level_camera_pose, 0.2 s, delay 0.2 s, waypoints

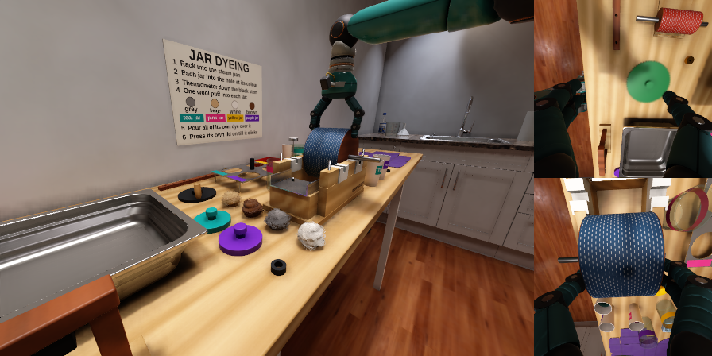R 189 34 553, -1 100 0, -74 -1 67, 93, tips 0 -56 146, 12 54 147, -12 54 147. L -423 21 -139, -7 100 -3, -74 -3 67, 114, tips 0 66 146, 12 -65 146, -12 -65 146. Base. Head -46 17. Camera 1083, 0 30 96, 100 0 0
R547509388499600500426499567093t500500500i500500500m500500500 L394505215493600497426497567114t500500500i500500500m500500500 B500500500 E500500

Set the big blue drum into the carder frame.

R547511388499600500426499567078t500548491i500460495m500460495 L394505215493600496426497567114i500499500m500499500
